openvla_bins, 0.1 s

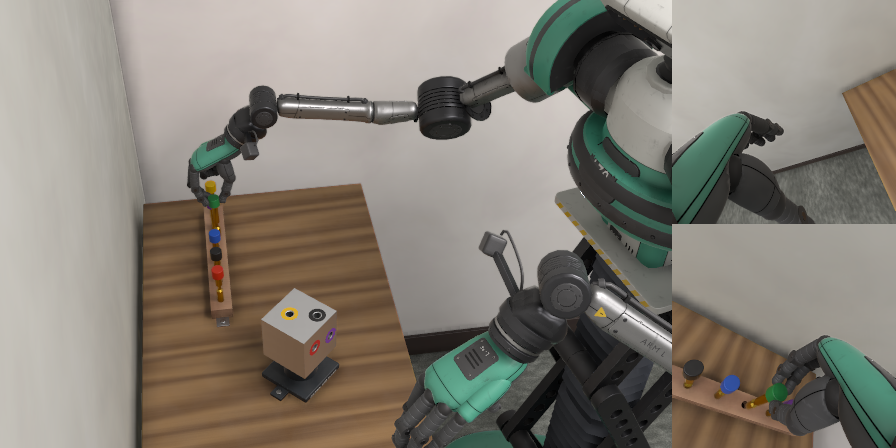R -236 -52 1712, 0 76 64, -100 0 -1, 13, tips 15 31 124, 24 61 125, 6 58 125, -10 41 57, -22 41 52. L 126 222 1005, 0 74 67, 92 -27 30, 96, tips 15 12 123, 21 -106 124, 4 -106 125, -13 -107 122, -28 -104 102. Base. Camera 2076, 1 -75 -67

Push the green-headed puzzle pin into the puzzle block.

134 126 127 117 135 131 0 128 128 129 128 128 128 128 128 128 128 128 128 128 128 128 128 128 128 128 128 128 255 128 128 128 128 128 128 128 128 128 128 128 128 128 128 128 128 128 128
